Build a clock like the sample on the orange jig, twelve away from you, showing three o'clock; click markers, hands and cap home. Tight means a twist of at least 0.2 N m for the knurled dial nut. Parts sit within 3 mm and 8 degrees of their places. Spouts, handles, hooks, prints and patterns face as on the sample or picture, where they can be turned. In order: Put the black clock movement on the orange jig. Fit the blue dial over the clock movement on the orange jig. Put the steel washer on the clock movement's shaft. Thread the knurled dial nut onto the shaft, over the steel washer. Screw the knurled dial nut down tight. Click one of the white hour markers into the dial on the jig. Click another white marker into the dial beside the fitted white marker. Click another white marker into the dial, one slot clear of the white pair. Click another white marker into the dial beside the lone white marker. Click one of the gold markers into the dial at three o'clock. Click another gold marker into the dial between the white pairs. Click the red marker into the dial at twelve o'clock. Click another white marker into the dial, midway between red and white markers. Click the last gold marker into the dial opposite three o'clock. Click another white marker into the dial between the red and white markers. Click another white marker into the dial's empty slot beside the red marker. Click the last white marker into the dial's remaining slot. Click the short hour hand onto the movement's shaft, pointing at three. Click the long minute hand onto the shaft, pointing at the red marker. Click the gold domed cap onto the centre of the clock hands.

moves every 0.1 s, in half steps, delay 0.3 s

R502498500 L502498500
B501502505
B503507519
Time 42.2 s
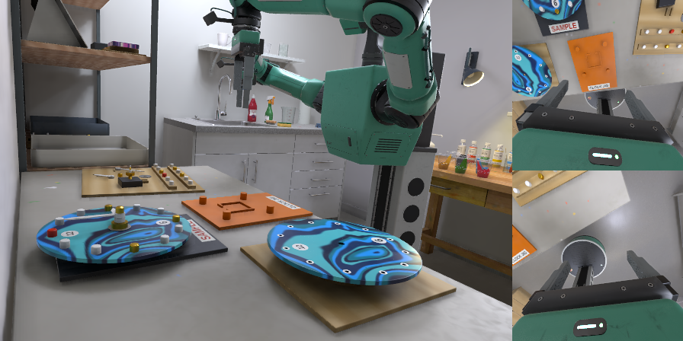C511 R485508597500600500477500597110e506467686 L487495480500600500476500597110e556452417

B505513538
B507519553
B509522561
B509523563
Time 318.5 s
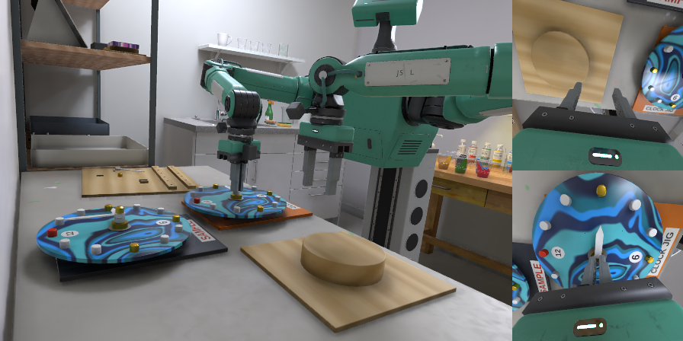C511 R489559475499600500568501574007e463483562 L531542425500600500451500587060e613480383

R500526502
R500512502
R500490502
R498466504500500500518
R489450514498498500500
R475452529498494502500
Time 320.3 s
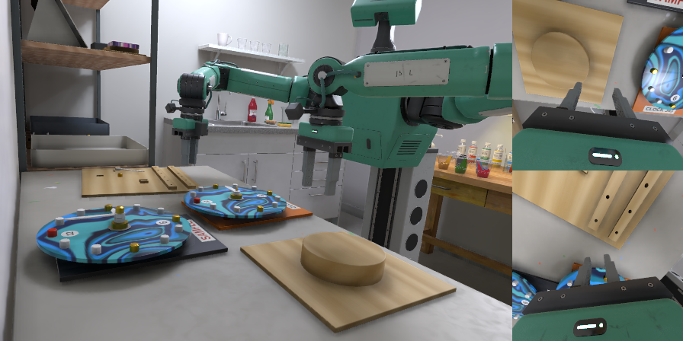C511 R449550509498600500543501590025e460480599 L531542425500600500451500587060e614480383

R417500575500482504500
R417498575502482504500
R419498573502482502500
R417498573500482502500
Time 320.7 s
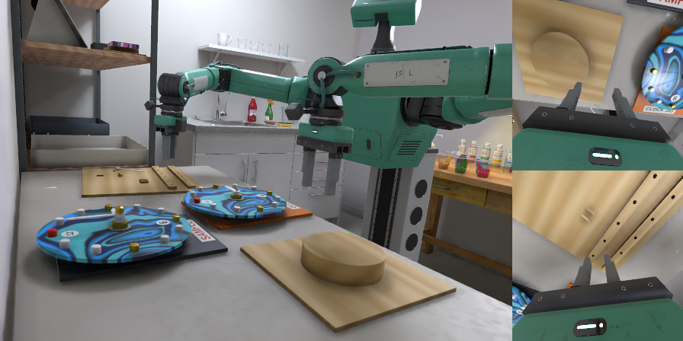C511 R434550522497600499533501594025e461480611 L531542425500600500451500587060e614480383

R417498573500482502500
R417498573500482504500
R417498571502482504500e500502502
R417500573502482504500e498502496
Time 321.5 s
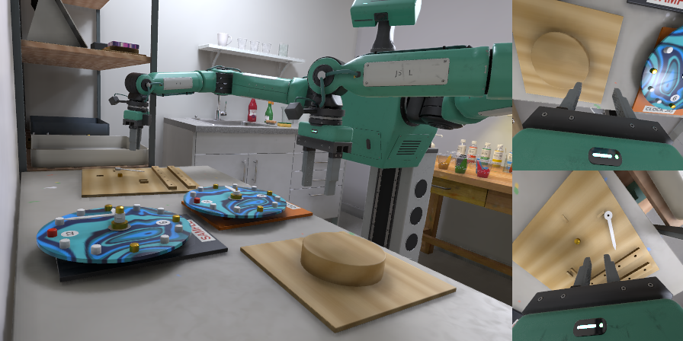C511 R396550555494600500506501600025e464484622 L530542425500600500451500587060e614480383

R485558515
R496558504
R502544500500500502500
R504526500
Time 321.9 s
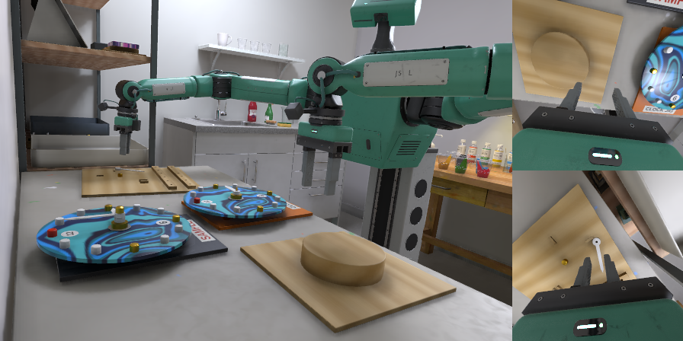C511 R385558564494600500499500600025e463488620 L530542425500600500451500587060e614480383

R504510500
hold
R502498500
hold
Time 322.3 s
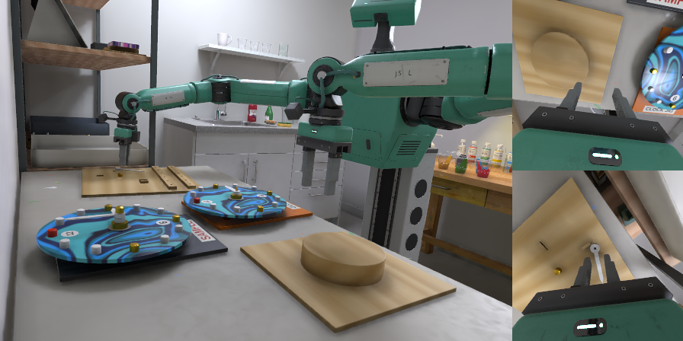C511 R385566564494600500498500600025e463492619 L530542425500600500451500587060e614480383

hold
hold
R504496498
R504496496
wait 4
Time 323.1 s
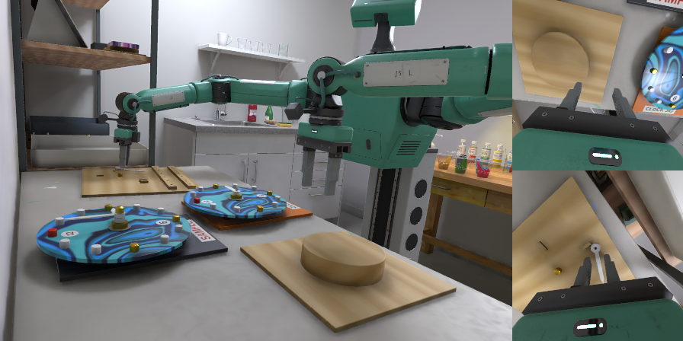C511 R385566564494600500499500600025e462492619 L530542425500600500451500587060e614480383

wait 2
R500508502
R500518502500498500500
R500522502
R500518502
hold
R502500500
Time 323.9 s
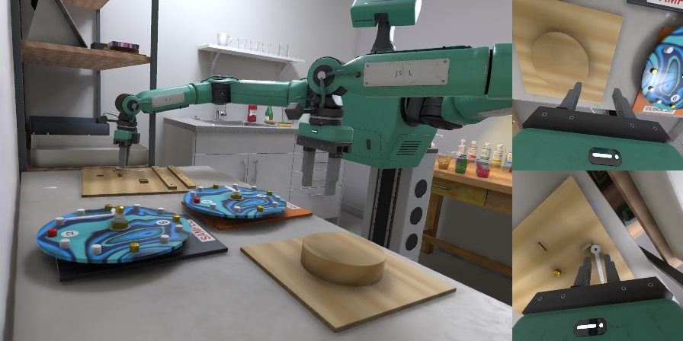C511 R385568564494600500498500600025e462493618 L530542425500600500451500587060e614480383

R502498500500500500475
hold
hold
hold
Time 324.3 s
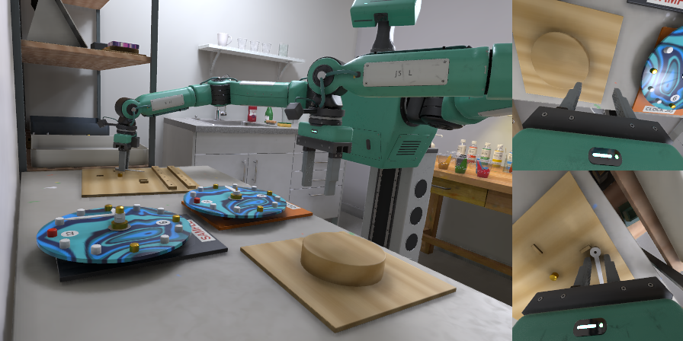C511 R385571564494600500498500600025e462494618 L530542425500600500451500587060e614480383

R502496502
R502484502
R502468500
R504438500
R506416498500502500500e502458502
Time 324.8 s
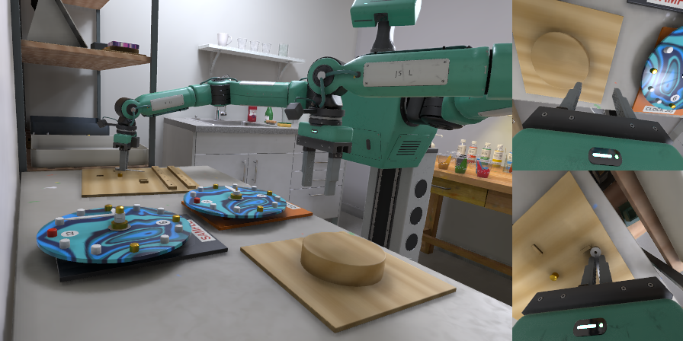C511 R385571564494600500498500600007e462494618 L530542425500600500451500587060e614480383

R519412485500512500500e502456502
R535426471498524500500
R547456460498532498500
R552480454498538498500
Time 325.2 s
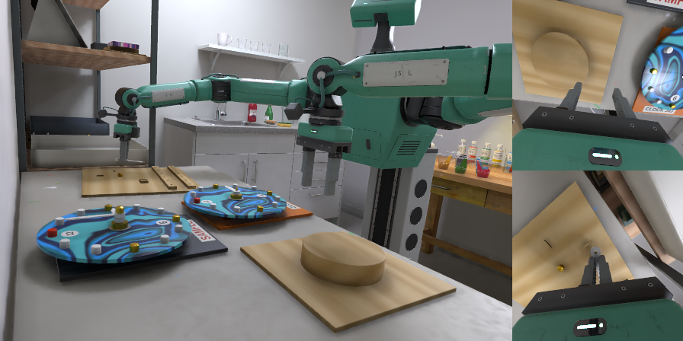C511 R385560564494600500498500600007e463489619 L530542425500600500451500587060e614480383

R556496450498540498500
R556498452498540498500
R556498452498540498500
R556498452498540498500
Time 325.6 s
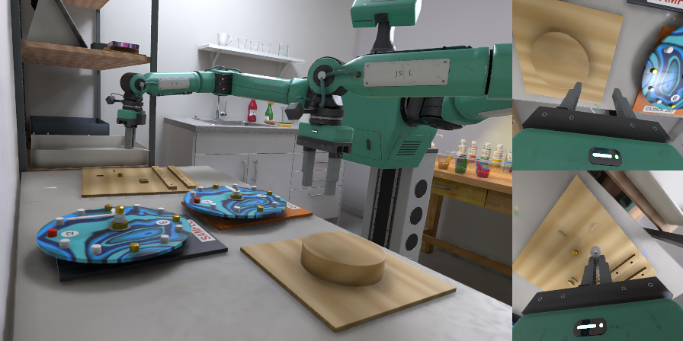C511 R393550556494600500520501598007e463484621 L531542425500600500451500587060e614480383

R554498452498540498500
R554498452496540498500
R556498450498540498500
R556498450498540498500
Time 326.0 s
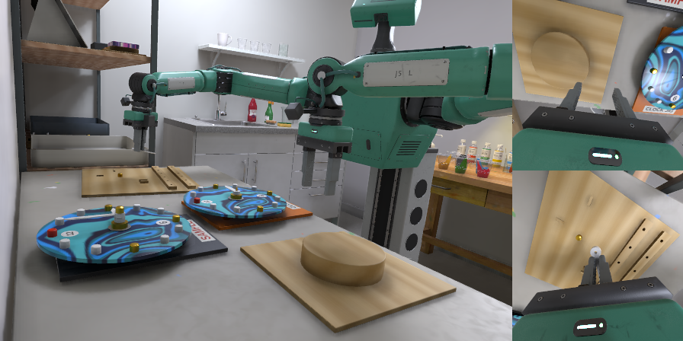C511 R405550546495600500547502588007e463483620 L530542425500600500451500587060e614480383

R554498452498540498500e493490472
R556498452498540500500
R556498452498540500500
R554498452498540498500
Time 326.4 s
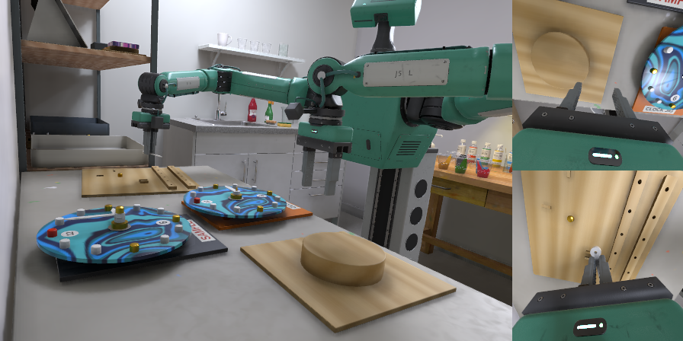C511 R416550535496600500570503571007e462482617 L530542425500600500451500587060e614480383

R554498452498540498500
R556498452498540498500
R556498452498540498500
R554498452498540498500
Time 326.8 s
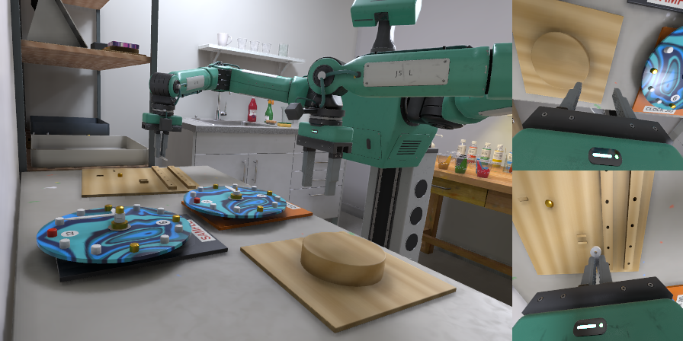C511 R427549525496600500588503548007e461480612 L531542425500600500451500587060e614480383

R556500452500540498500e496488456
R556500452500540498500e496490454
R554496452498540500500
R554498452498540500500
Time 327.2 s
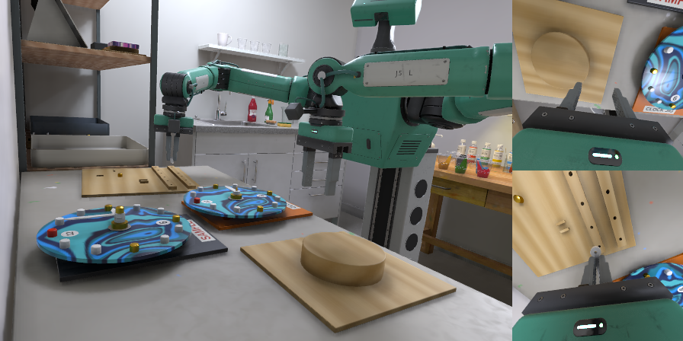C511 R437549516497600500597503524007e460480605 L531542425500600500451500587060e614480383

R554498452498540498500
R554498452500540498500
R554498452500542498500
R556498454500540500500
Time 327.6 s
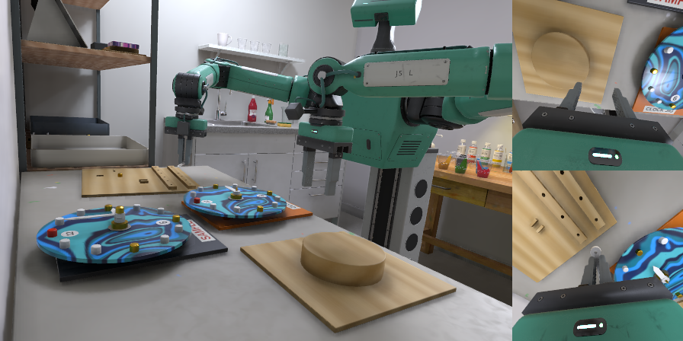C511 R450550504497600500600503491007e460478596 L531542425500600500451500587060e614480383

R554498454498540500500
R554498454498540498500
R554498452500540498500e508492442
R554498452500540498500
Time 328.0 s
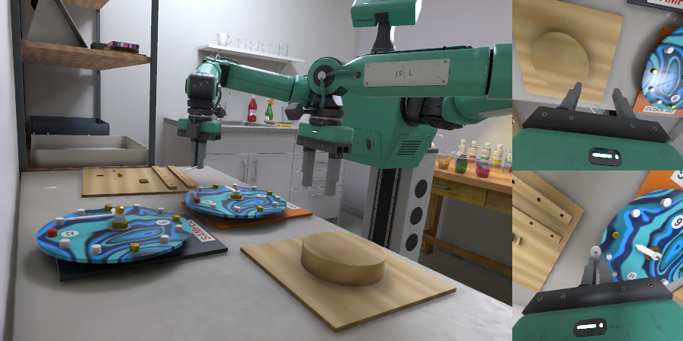C511 R461550493499600501593502463007e460477585 L531542425500600500451500587060e614480383

R554498452500540500500
R554500454500540500500
R550502456498538500500
R545506462498534498500
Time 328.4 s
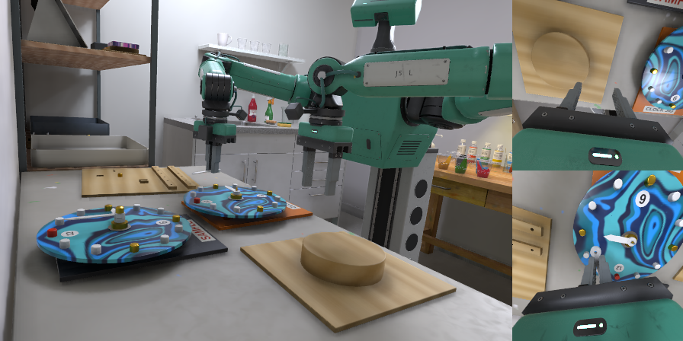C511 R473549483499600500578501438007e461475574 L531542425500600500451500587060e614480383

R529512477500522498500
R514514489500510500500
R504510500
hold
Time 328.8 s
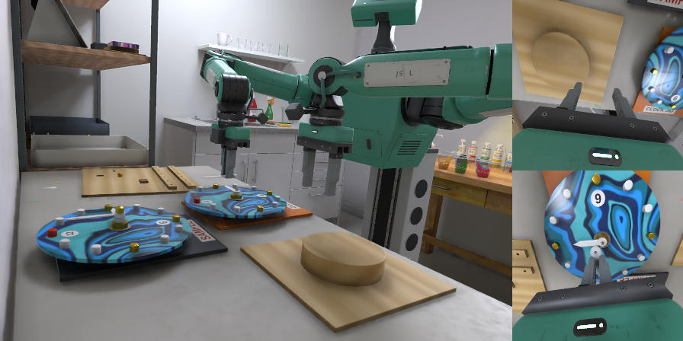C511 R483550474500600500559500419007e464475563 L531542425500600500451500587060e614480383

hold
hold
hold
hold
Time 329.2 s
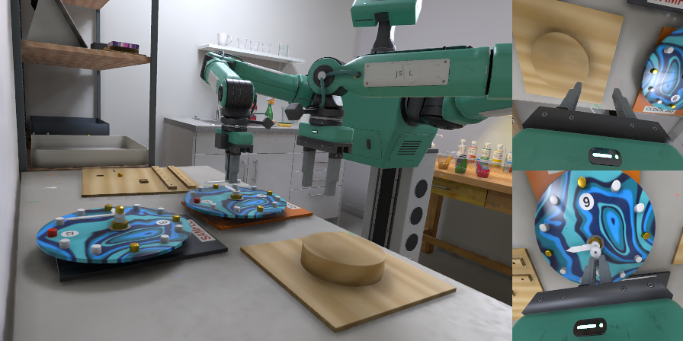C511 R485553472500600500555500417007e464476561 L531542425500600500451500587060e614480383

R500498504
hold
R500498504
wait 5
R500504502
R498512502
R500518504
R500520504
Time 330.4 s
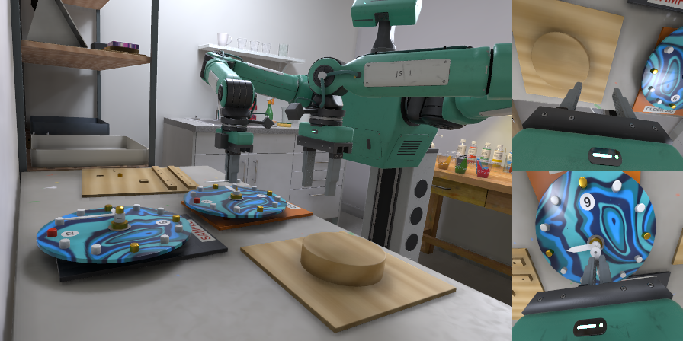C511 R485553472500600500555500417007e464476561 L531542425500600500451500587060e614480383

R500518502
R500514502
hold
hold
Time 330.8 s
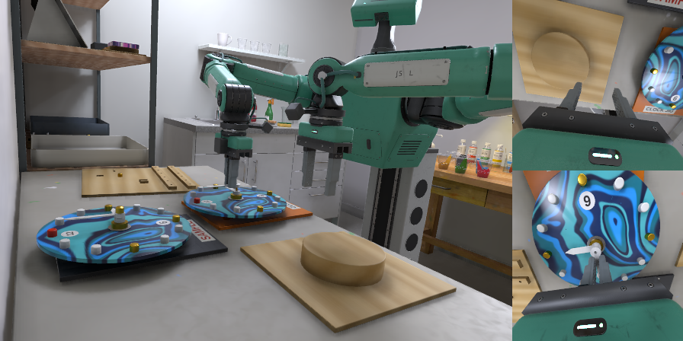C511 R485555472500600500555500417007e464478561 L531542425500600500451500587060e614480383

hold
R500500502500502500522
hold
R500498502
hold
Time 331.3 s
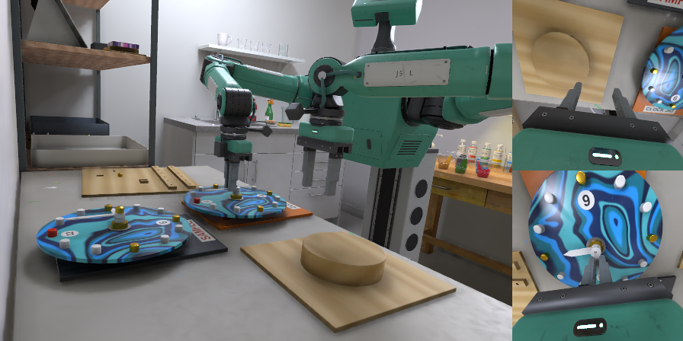C511 R485558472500600500555500417007e464479560 L531542425500600500451500587060e614480383

R502496504
R506496506
R510492510
R517488513
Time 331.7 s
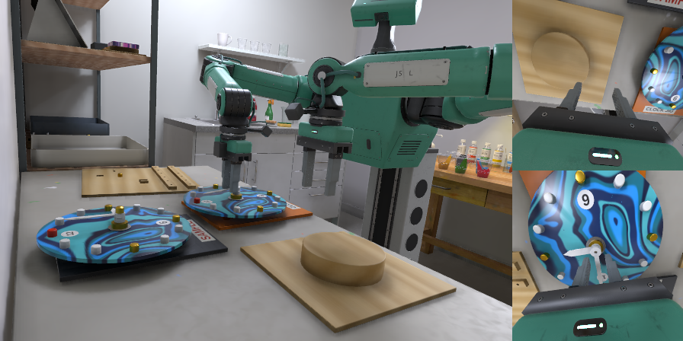C511 R484558472500600500555500416029e464479560 L531542425500600500451500587060e614480383

R519486515
R517488513
R512492510
hold
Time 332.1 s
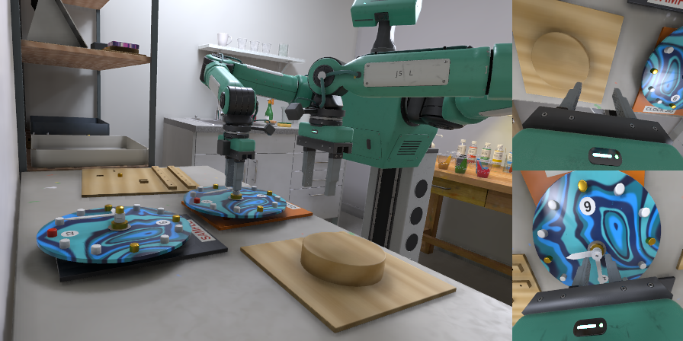C511 R487556474500600500555500416029e464478561 L531542425500600500451500587060e614480383

hold
R500498502500500500479
hold
hold
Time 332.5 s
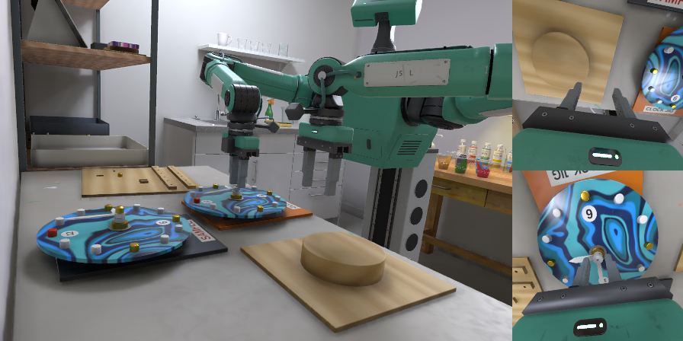C511 R489555475500600500555500416029e464477562 L531542425500600500451500587060e614480383

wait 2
R502506502
R502514502
R500520504
R500526504
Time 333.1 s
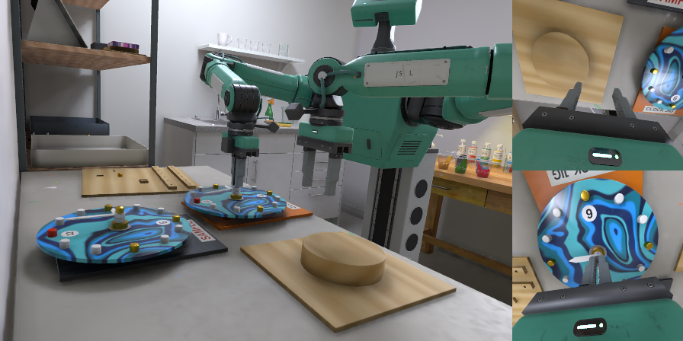C511 R489555475500600500555500416006e464477562 L531542425500600500451500587060e614480383

R500534504
R500538504
R500540504
hold
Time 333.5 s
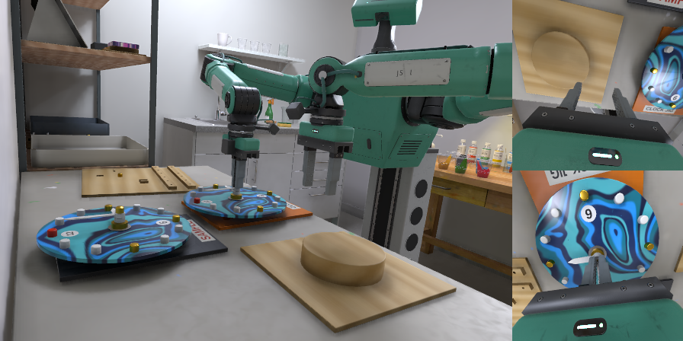C511 R489556475500600500555500416006e464478562 L531542425500600500451500587060e614480383

hold
R500526504e500506498
R500512504
R500492504
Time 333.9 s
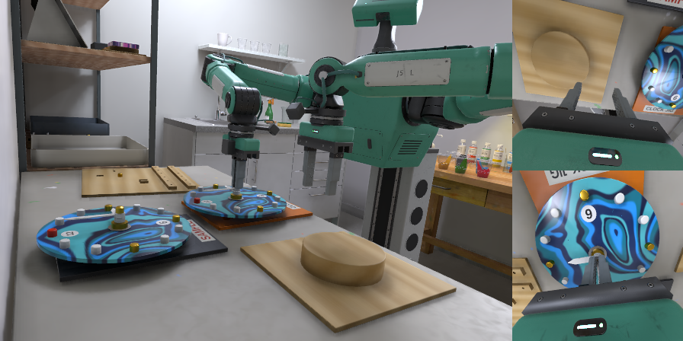C511 R489556475500600500555500416006e464479562 L531542425500600500451500587060e613480383

R496470504500500500524
R483458515
R465462529
R438480546
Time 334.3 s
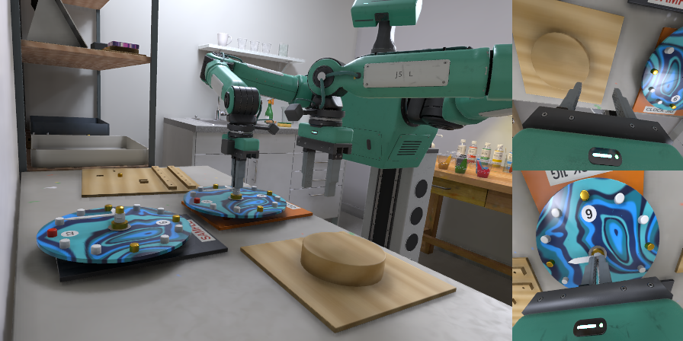C511 R489556475500600501555500416006e464477562 L530543424500600500451500587060e614480383

R416492559
R406498566
R406498566
R408500566
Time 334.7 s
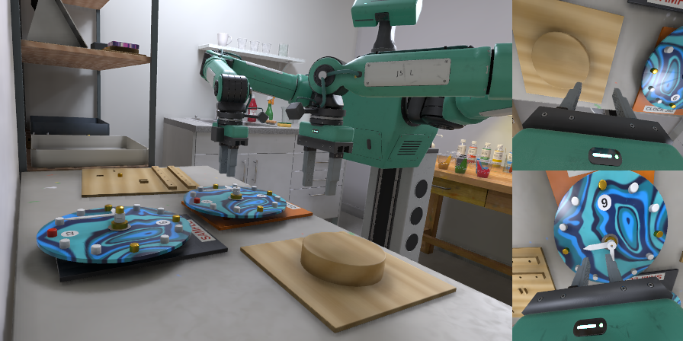C511 R479550482500600500555500416030e462474569 L531542425500600500451500587060e614480383

R406500566e496504560
R406498566
R404498564500502500500
R406498564
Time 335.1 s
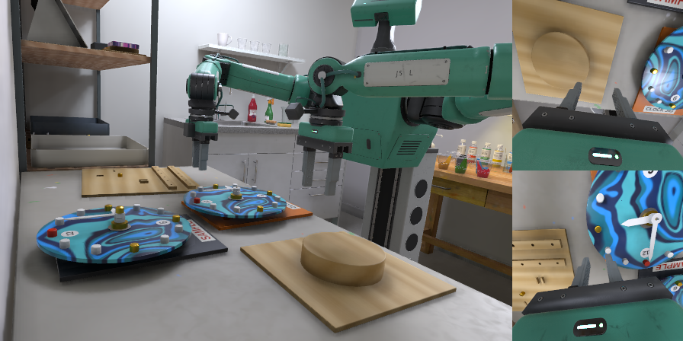C511 R461549493500600500555500416030e460476585 L531542425500600500451500587060e614480383

R408498566
R406498566
R406500564
R408498564e503506522
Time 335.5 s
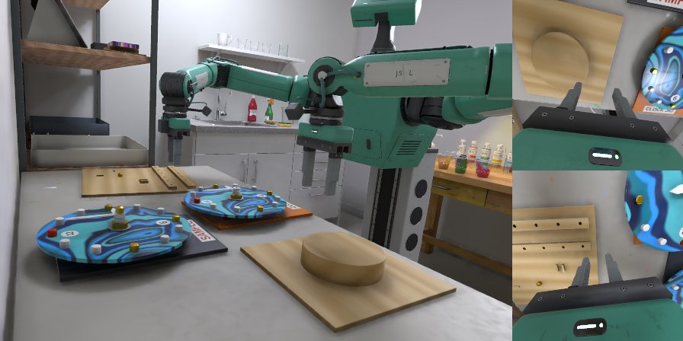C511 R439549508501600500554500416030e460477596 L531542425500600500451500587060e614480383

R406498564500502502500e500508512
R406498564e500508506
R408498564
R408500564
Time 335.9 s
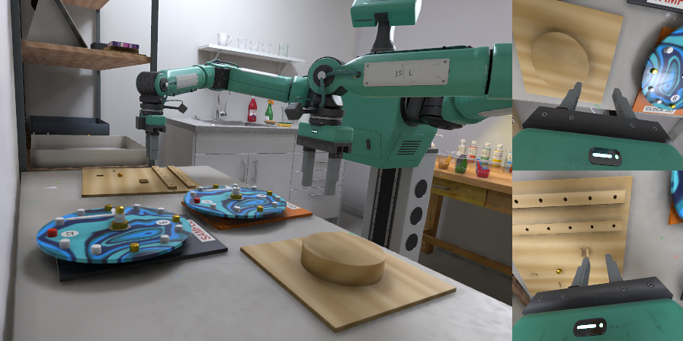C511 R419550522501600500554500416030e460479603 L530542425500600500451500587060e614480383

R412506559
R432526547
R453544532
R475558517500500502500
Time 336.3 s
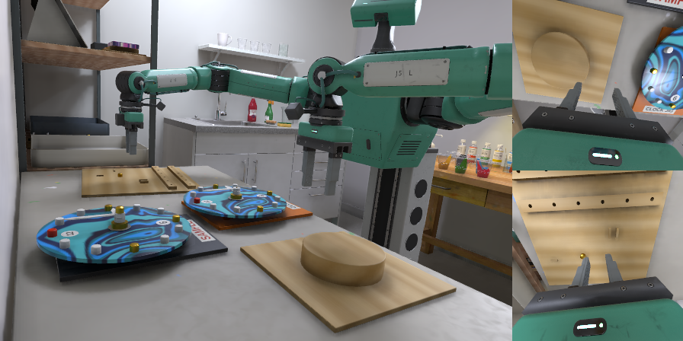C511 R399550535501600500553500415030e460481605 L530542425500600500451500587060e614480383

R490556506
R500544502
R504530500
R504512500
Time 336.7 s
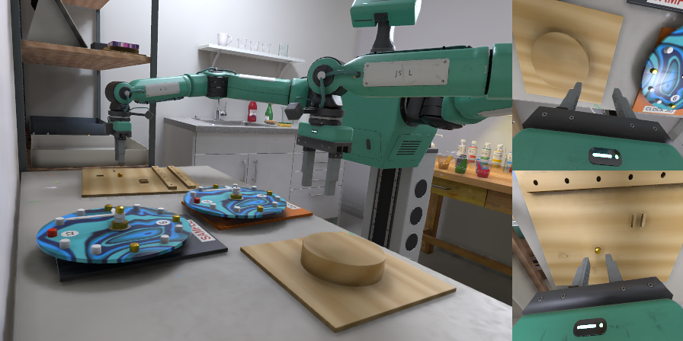C511 R390560540501600500553500415030e459487602 L530542425500600500451500587060e614480383

hold
hold
hold
hold
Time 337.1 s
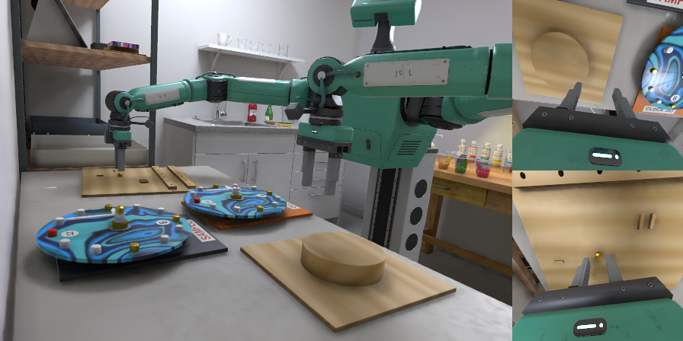C511 R390565540500600500553500415030e459491601 L530542425500600500451500587060e614480383

hold
R502496500
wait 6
R504510500
R506522500
R506526500
R502520500
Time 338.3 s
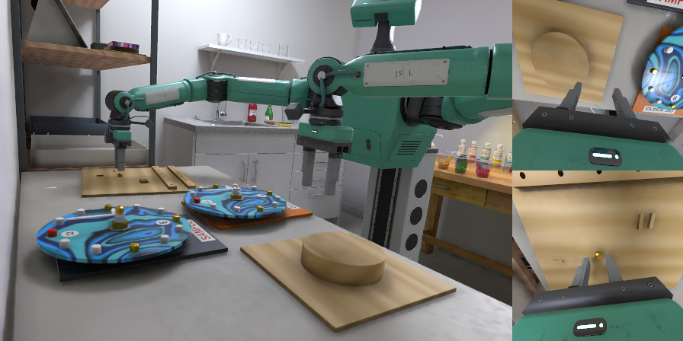C511 R390565540500600500553500415030e459491601 L530542425500600500451500587060e614480383

hold
R502502502
hold
R502498502500500500470
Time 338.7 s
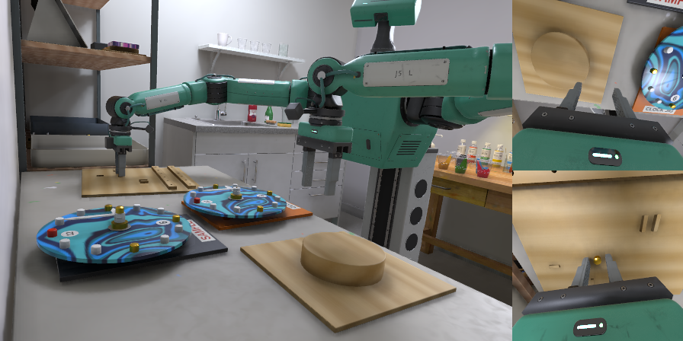C511 R391570540500600500553500415030e459493600 L530542425500600500451500587060e614480383

hold
hold
hold
hold
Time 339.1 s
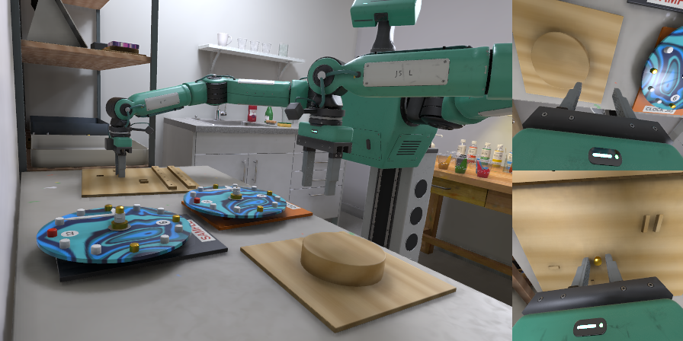C511 R391570540500600501553500415020e459493600 L530542425500600500451500587060e614480383

hold
R502490500
R502480500
R502456502
R504430502
R514414493
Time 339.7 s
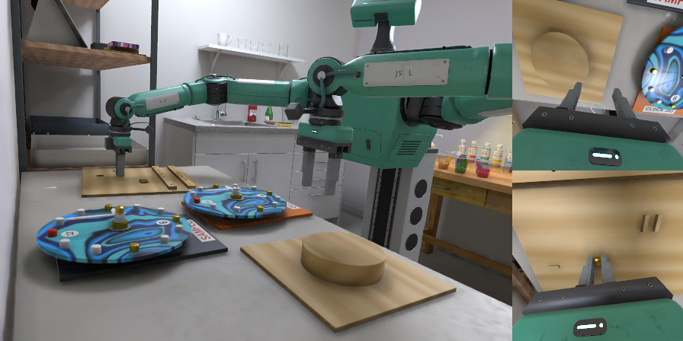C511 R391570540500600500553500415014e459493600 L530542425500600500451500587060e614480383

R531420483e504458508
R553438468e504460508
R576466453
R590488441
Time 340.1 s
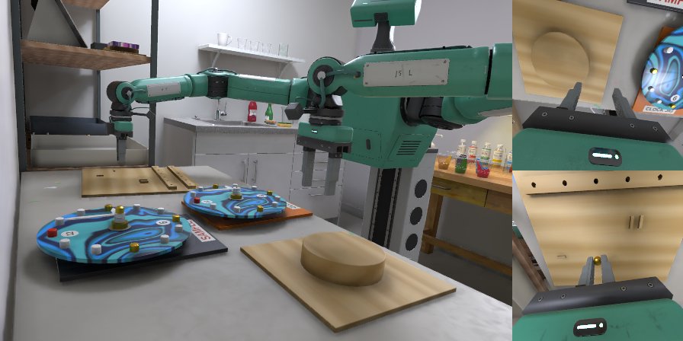C511 R391558539500600500553500415014e459487602 L530542425500600500451500587060e614480383

R596498438
R596500438
R596498438
R594498438
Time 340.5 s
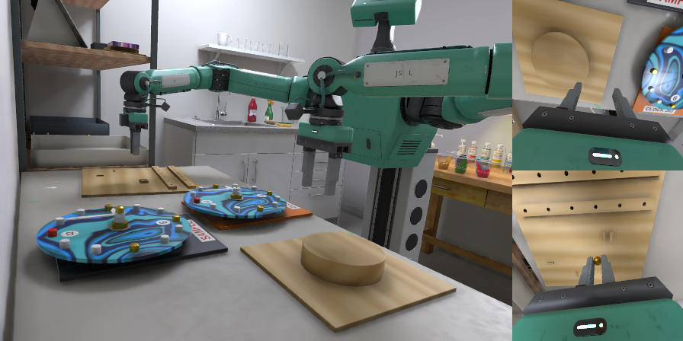C511 R408549529500600501553501415014e460481605 L530542425500600500451500587060e614480383

R596498438e499488470
R596498440
R596498438
R596500438
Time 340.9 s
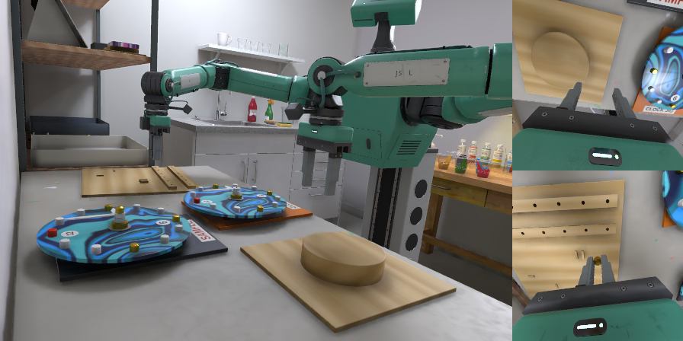C511 R427550515500600500553501415014e460479603 L530542425500600500451500587060e614480383

R594498440
R594498440
R594498440
R594500440e505490430
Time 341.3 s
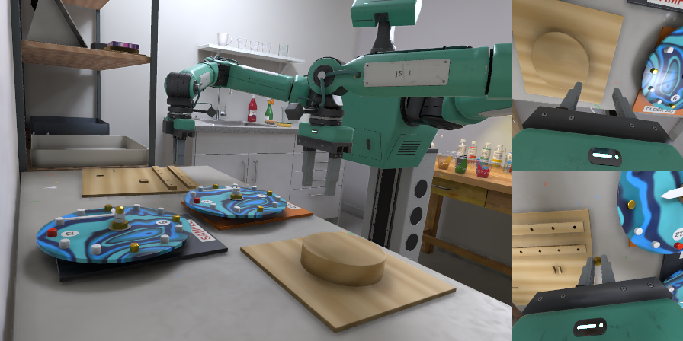C511 R447550502500600500553500415014e460477595 L531542425500600500451500587060e614480383

R594498440
R592498440
R590498443
R580502449
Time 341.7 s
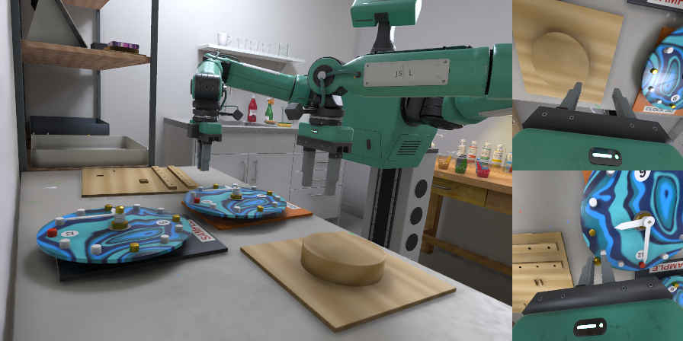C511 R464550491500600500553500415014e460475582 L531542425500600500451500587060e614480383

R565504460
R545508474
R524512487
R510512498
